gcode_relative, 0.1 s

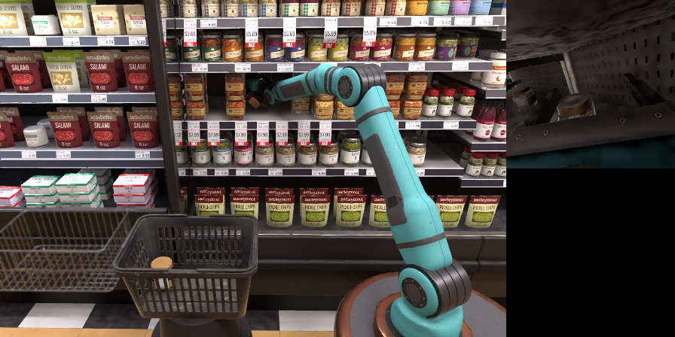R 587 -996 1007, 57 -80 18, -81 -58 0, 108. Camera 523 729 1328, 2 -90 -43, -100 -2 -1

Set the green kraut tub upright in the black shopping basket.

G91 G1 X7.6 Y-1.6 Z-2.1 A0.5 B0.7 C1.9 S108.2
